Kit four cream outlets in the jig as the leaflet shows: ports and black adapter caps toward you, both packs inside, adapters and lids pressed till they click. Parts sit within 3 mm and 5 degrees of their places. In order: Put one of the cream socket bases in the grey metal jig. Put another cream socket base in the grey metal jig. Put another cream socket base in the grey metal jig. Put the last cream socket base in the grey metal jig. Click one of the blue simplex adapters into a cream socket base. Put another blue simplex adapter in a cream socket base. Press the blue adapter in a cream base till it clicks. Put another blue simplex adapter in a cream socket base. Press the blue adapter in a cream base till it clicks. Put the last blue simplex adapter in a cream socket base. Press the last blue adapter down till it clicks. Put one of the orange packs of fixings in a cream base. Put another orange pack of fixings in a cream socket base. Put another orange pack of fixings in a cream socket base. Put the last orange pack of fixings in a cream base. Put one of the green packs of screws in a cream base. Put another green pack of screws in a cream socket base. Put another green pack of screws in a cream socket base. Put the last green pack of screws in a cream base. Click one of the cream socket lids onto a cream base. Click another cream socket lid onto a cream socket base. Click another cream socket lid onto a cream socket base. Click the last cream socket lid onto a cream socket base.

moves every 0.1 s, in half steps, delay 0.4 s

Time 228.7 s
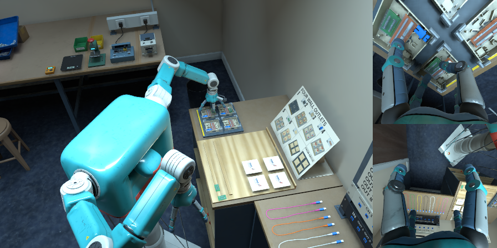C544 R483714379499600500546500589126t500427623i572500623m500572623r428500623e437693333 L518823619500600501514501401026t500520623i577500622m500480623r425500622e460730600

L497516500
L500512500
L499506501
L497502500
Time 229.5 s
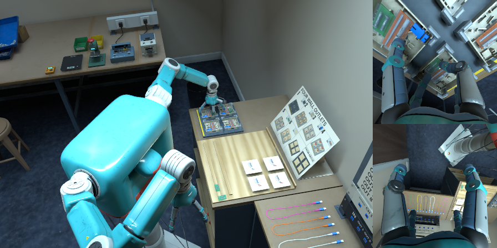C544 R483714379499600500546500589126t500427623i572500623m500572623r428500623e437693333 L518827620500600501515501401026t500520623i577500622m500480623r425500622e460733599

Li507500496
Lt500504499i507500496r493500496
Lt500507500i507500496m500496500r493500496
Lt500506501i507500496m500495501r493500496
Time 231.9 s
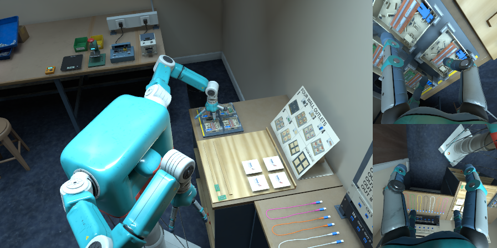C544 R483714379499600500546500589126t500427623i572500623m500572623r428500623e437693333 L517820590501600501515501401046t500530623i589500614m500471623r399500604e455729600

L498498391i502500498
L498498391i502500498
L498498391497498500500i503500497
L497498392i504500497
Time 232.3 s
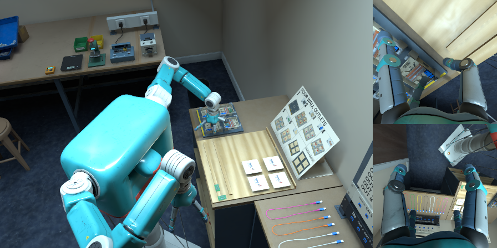C544 R483714379499600500546500589126t500427623i572500623m500572623r428500623e437693333 L517820565501600502515501401046t500530623i592500613m500471623r399500603e462733599

L497498392499500501500i504500496
L498498391i503500497
L498498391i502500498
L498496391i502500498
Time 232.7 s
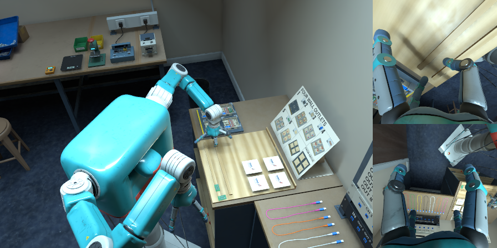C544 R483714379499600500546500589126t500427623i572500623m500572623r428500623e437693333 L516820542501600501516501401046t500530623i595500609m500471623r399500603e472744595

L498496391
L497498392i502500498
L497498392
L497498392e562538411
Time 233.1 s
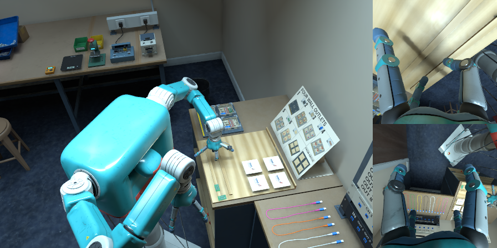C544 R483714379499600500546500589126t500427623i572500623m500572623r428500623e437693333 L516820518500600501516501401046t500530623i597500608m500471623r399500603e485761582

L496498404i502500498e569512421
L497500419i502500498e561500431
L497506438e538506444
L498510456i502500498
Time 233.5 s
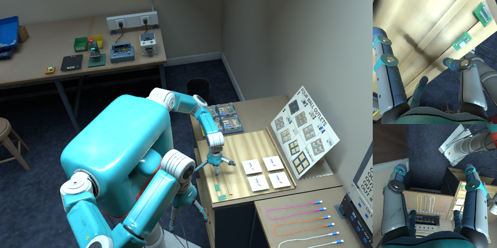C544 R483714379499600500546500589126t500427623i572500623m500572623r428500623e437693333 L516820496500600501516501401046t500530623i597500608m500471623r399500603e493772568

L498506477i502500498
Li502500498
Li502500498
Li502500498
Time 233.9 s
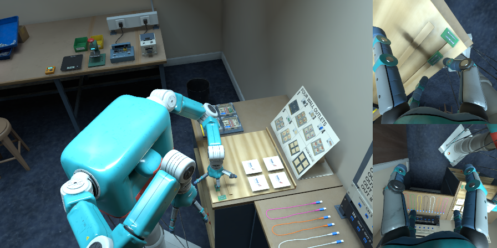C544 R483714379499600500546500589126t500427623i572500623m500572623r428500623e437693333 L515822479500600501516501401046t500530623i598500607m500471623r399500603e506775550

L499498501i502500498
L501502507500498500500i502500498
L502508514i502500498
L502518511
L501524504
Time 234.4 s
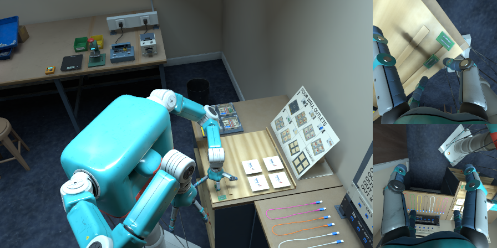C544 R483714379499600500546500589126t500427623i572500623m500572623r428500623e437693333 L515822478500600501516501401046t500530623i600500605m500471623r399500603e506775549

L499522501
L499518501
L499512501
L499506501
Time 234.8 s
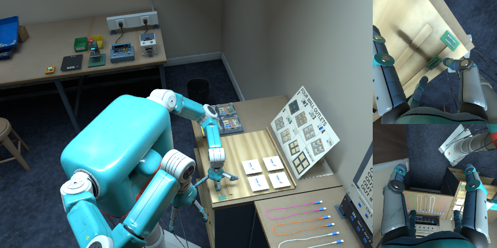C544 R483714379499600500546500589126t500427623i572500623m500572623r428500623e437693333 L516826480500600501517501402046t500530623i602500603m500471623r399500603e505775551

hold
hold
hold
Lt500495500i494500506m500505500r505500505
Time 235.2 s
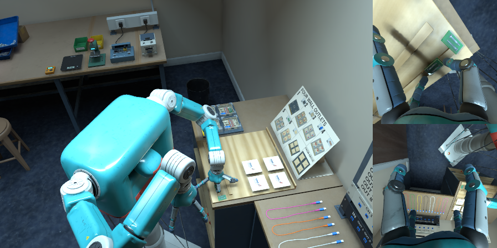C544 R483714379499600500546500589126t500427623i572500623m500572623r428500623e437693333 L516829480500600501517501401046t500530623i602500603m500471623r399500603e504776551

hold
Lt500495500m500505500
Lt500495500m500505500
Lt500495500m500505500
Lt500499500m500501500
Lt500496498i498500501m500507497r502500502
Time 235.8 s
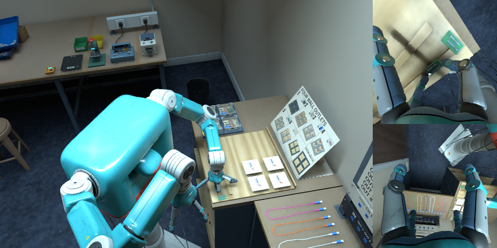C544 R483714379499600500546500589126t500427623i572500623m500572623r428500623e437693333 L516829480500600501517501401039t500526623i598500607m500473623r402500606e504776551

Lt500495497i496500504m500509496r505500504
Lt500494498i495500504m500510497r505500504
Lt500495499i495500504m500508498r505500504
Lt500495498i495500504m500509497r505500504
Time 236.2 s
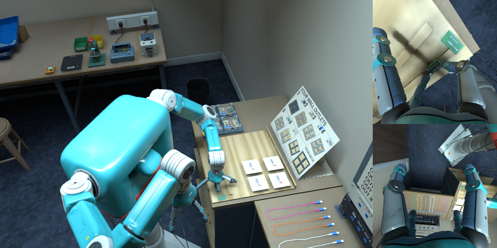C544 R483714379499600500546500589126t500427623i572500623m500572623r428500623e437693333 L516829480500600501517501401034t500523623i596500609m500476624r403500608e504776551

Lt500494498i495500504m500510496r505500504
L500498500t500493497i494500504m500511495r506500504
L500482500t500492496m500513494r505500503
L503466503t500491496i496500503m500514494r505500503
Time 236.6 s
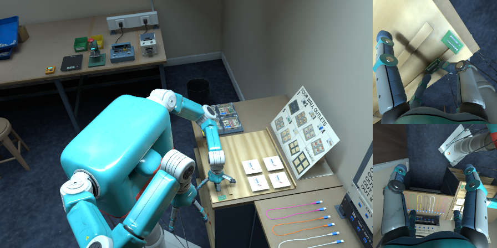C544 R483714379499600500546500589126t500427623i572500623m500572623r428500623e437693333 L516829480500600501517501401027t500520622i591500613m500480622r409500613e504776551

L522466521i495500503m500514493r506500503
L542476540
L557482559i499500501r506500503
L563486572t500490496i498500501r505500503
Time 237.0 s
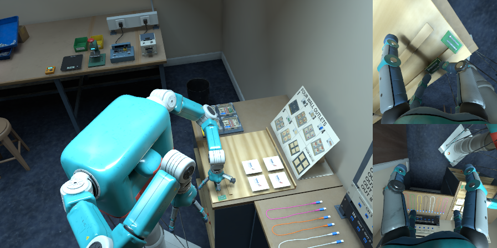C544 R483714379499600500546500589126t500427623i572500623m500572623r428500623e437693333 L516825480501600501517501401027t500520622i585500617m500480622r416500617e505775552

L560488584e489454562
L550490590i501500500
L541492595i500500499
L535494598
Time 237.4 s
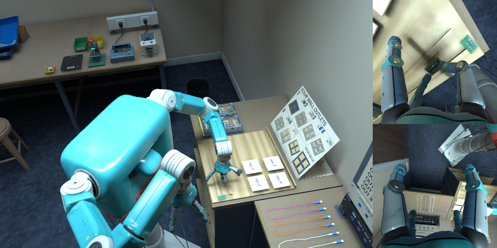C544 R483714379499600500546500589126t500427623i572500623m500572623r428500623e437693333 L528821492500600501517501401027t500520622i582500619m500480622r422500621e507766561

L529494598
L525494599i496500502
L522496602
L518496603
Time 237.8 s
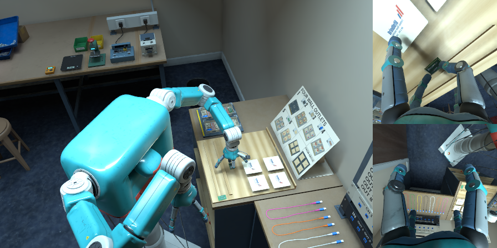C544 R483714379499600500546500589126t500427623i572500623m500572623r428500623e437693333 L537820510500600501517501401027t500520623i580500620m500480622r424500622e504758572

L515496603
L514498601e472456528
L512498603e475460523
L511498604500502500500e475462520
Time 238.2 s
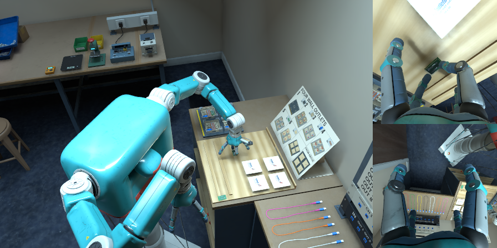C544 R483714379499600500546500589126t500427623i572500623m500572623r428500623e437693333 L543819532500600501517501401027t500520623i577500621m500480622r424500622e498745583

L511498604
L511500604
L511500604
L511502601
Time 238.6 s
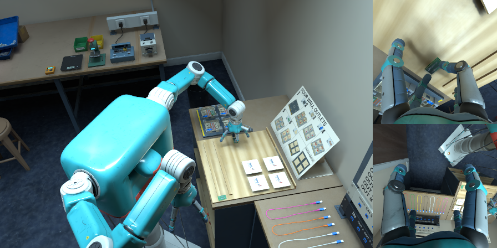C544 R483714379499600500546500589126t500427623i572500623m500572623r428500623e437693333 L546819557500600500516500401027t500520623i576500622m500480622r424500622e491732591

L510504591
L508508580
L504512558
L502512541
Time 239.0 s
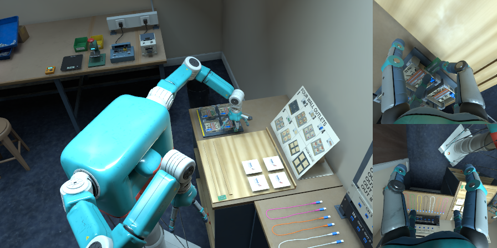C544 R483714379499600500546500589126t500427623i572500623m500572623r428500623e437693333 L549820580500600500516500401027t500520623i576500622m500480622r424500622e488729593

L502506523
hold
hold
hold
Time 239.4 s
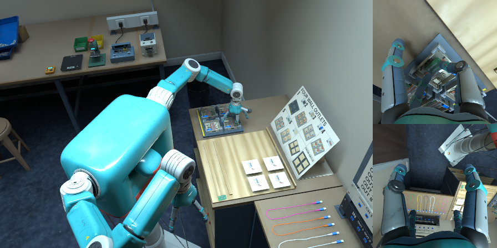C544 R483714379499600500546500589126t500427623i572500623m500572623r428500623e437693333 L550822593500600500516500401027t500520623i576500622m500480622r424500622e487732592

L499504501501502499500
L497510503
L497514503
L499514501
L499512499
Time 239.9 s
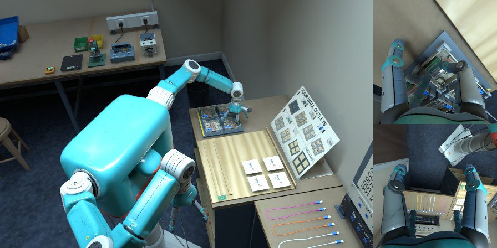C544 R483714379499600500546500589126t500427623i572500623m500572623r428500623e437693333 L551822594500600500516500401027t500520623i576500622m500480622r424500622e487733592

L499506499
L499502501
L499500501
L497500500
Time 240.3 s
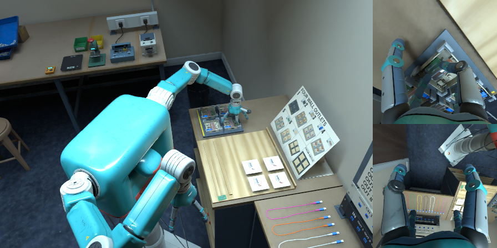C544 R483714379499600500546500589126t500427623i572500623m500572623r428500623e437693333 L550826595501600501515501401027t500520623i576500622m500480622r424500622e487736592

hold
hold
Lt500505500i505500497m500497500r496500498
Lt500504499i507500496r493500496
Li507500496r493500496
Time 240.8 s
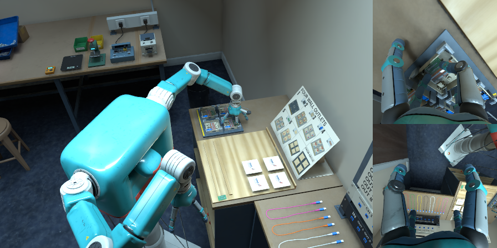C544 R483714379499600500546500589126t500427623i572500623m500572623r428500623e437693333 L550827595501600501515501401027t500520623i576500622m500480622r424500622e487736591

Lt500504499i507500496m500497500r493500496
Lt500505499i507500496m500497499r493500496
Lt500507500i507500496m500496500r493500496
Lt500504502i506500495m500495501r495500496
Li505500496m500494501
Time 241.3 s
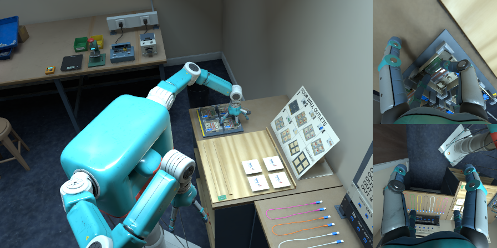C544 R483714379499600500546500589126t500427623i572500623m500572623r428500623e437693333 L550827595501600501515501401032t500523622i581500619m500478622r419500619e487737591

Li504500496m500496501r498500498
Li506500495r497500498
Li506500495r497500498
hold
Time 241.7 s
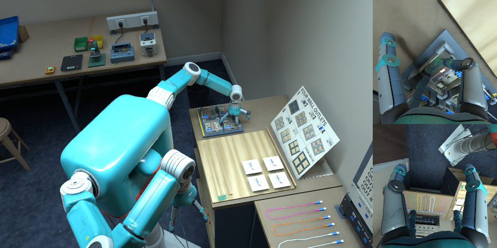C544 R483714379499600500546500589126t500427623i572500623m500572623r428500623e437693333 L550827595501600501515501401042t500530622i589500614m500474622r410500614e487737591

L500494500i503500497r498500498
L500478500r498500498
L497462497
L493462477501506501500r497500498
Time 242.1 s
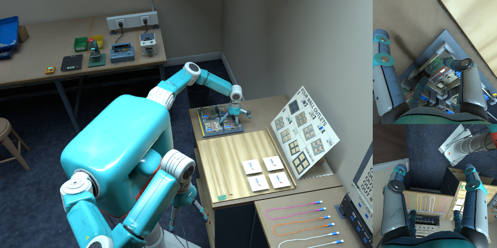C544 R483714379499600500546500589126t500427623i572500623m500572623r428500623e437693333 L550827595501600501515501401046t500530623i596500608m500471623r410500614e487737591

L488472451500514500500r497500498
L481484425500524500500e498478504
L477492410499530501500r498500498e499490501
L476494403499532501500r498500498
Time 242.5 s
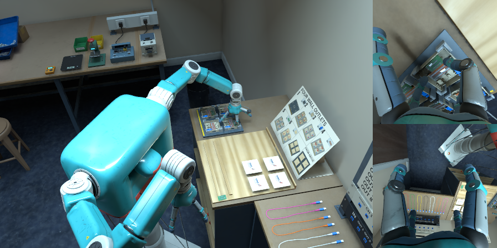C544 R483714379499600500546500589126t500427623i572500623m500572623r428500623e437693333 L550822594501600501515501401046t500530623i596500608m500471623r412500615e487731593

L476496400500532500500r498500498
L476498400500532500500r497500498
L475498401499532501500r497500498
L475498401499532501500
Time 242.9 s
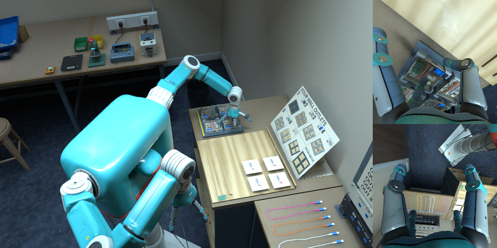C544 R483714379499600500546500589126t500427623i572500623m500572623r428500623e437692333 L546819577500600501496501400046t500530623i596500608m500471623r410500614e487727593

L476498403500532500500r498500498
L476498400500532500500r498500498
L476498400499532501500
L476498403499532501500
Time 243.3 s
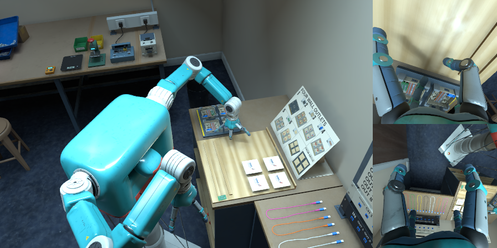C544 R483714379499600500546500589126t500427623i572500623m500572623r428500623e437693333 L540819555500600501471501404046t500530623i596500608m500471623r409500613e490730591

L475498401499532499500r497500498
L475496401500532500500
L476496403500532500500e534564448
L475498401500532500500r498500498e534564442
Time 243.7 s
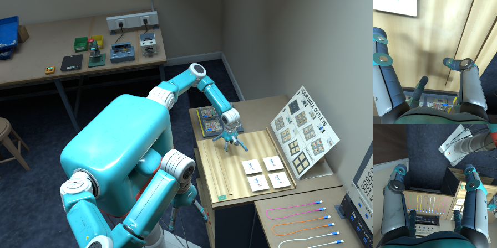C544 R483714379499600500546500589126t500427623i572500623m500572623r428500623e437692333 L535820533500600502449501414046t500530623i596500608m500471623r410500614e496741585

L475498401499530501500r498500498e536558435
L476496400499532501500r498500498
L476498403500532500500r498500498
L476498403500532500500r497500497
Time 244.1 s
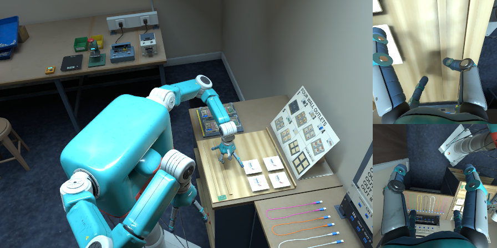C544 R483714379499600500546500589126t500427623i572500623m500572623r428500623e437693333 L530820511501600502429502429046t500530623i596500608m500471623r407500612e504754574

L475498404500532500500r497500497
L477502413500532500500r497500497
L479506427500530500500
L484512447499526499500e505520449
